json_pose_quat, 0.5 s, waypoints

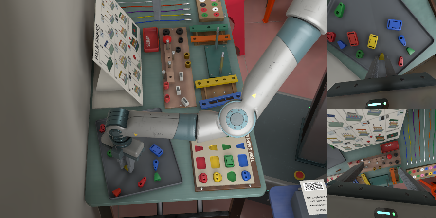R 596 85 977, 0 0 -100, 0 -100 0, 128. L 542 644 741, -1 -1 -100, -99 14 0, 21. Camera 170 1288 2029, 21 -57 -80, -95 -32 -2
{"right": {"position": [0.596, 0.085, 0.977], "rotation": [0.001, 1.000, 0.000, -0.001], "gripper": 0.128}, "left": {"position": [0.542, 0.644, 0.741], "rotation": [0.006, 0.655, -0.756, 0.002], "gripper": 0.021}}

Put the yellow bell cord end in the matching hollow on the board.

{"right": {"position": [0.597, 0.086, 0.976]}, "left": {"position": [0.528, 0.636, 0.774], "rotation": [0.004, 0.697, -0.717, 0.002], "gripper": 0.017}}
